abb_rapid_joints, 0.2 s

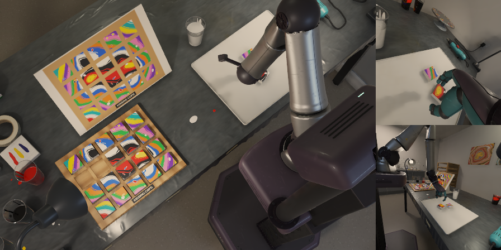R joints 10 43 12 129 69 -40 -17, 426 -84 69, 1 0 -100, 53 -85 0, 57, tips 14 14 124, 21 86 125, 4 86 125, -10 43 56, -22 42 51. Torso joints 709. Base. Camera -64 463 1448, 29 -17 -94, -51 -86 0
MoveAbsJ [10.3,43.3,11.5,128.7,69.1,-40.0,-17.3], vmax, fine, tool0;
g_MoveTo 56.5;
Set_thumb [13.6,14.3,124.0];
Set_index [21.3,85.9,125.2];
Set_middle [4.2,85.8,125.0];
Set_ring [-10.0,43.2,55.7];
Set_little [-21.8,41.8,50.5];
Set_torso [708.8];
Set_base [0.0,0.0,0.0];

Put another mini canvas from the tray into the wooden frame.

MoveAbsJ [13.5,44.4,9.1,127.7,69.5,-39.0,-15.9], vmax, fine, tool0;
g_MoveTo 56.3;
Set_thumb [13.5,14.6,124.0];
Set_index [21.3,85.8,125.3];
Set_middle [4.8,85.7,125.0];
Set_ring [-10.3,42.6,56.0];
Set_little [-21.3,41.4,51.4];
